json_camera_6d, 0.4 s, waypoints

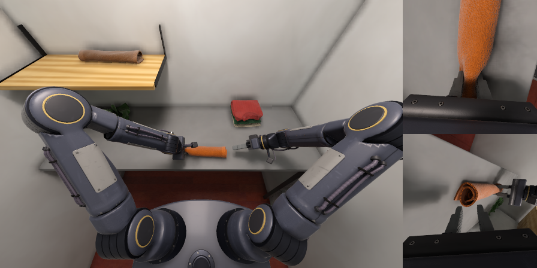R 181 71 698, -82 23 53, -56 -6 -83, 28. L -95 92 745, 14 24 96, 0 97 -24, 21. Base. Head 0 52. Camera 1468, 0 -61 -79
{"right": {"position": [0.181, 0.071, 0.698], "rotation": [0.157, 0.971, -0.181, -0.558, -0.065, -0.827], "gripper": 0.028}, "left": {"position": [-0.095, 0.092, 0.745], "rotation": [0.989, -0.030, -0.142, -0.005, 0.971, -0.237], "gripper": 0.021}, "base": [0.000, 0.000, 0.000], "head": [0.000, 0.908]}

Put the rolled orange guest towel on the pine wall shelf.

{"right": {"position": [0.179, 0.066, 0.692], "rotation": [0.523, 0.705, 0.479, -0.234, 0.659, -0.714], "gripper": 0.035}, "left": {"position": [-0.095, 0.093, 0.746], "rotation": [0.990, -0.031, -0.138, -0.003, 0.971, -0.239], "gripper": 0.019}, "base": [0.000, 0.000, 0.000], "head": [0.002, 0.906]}
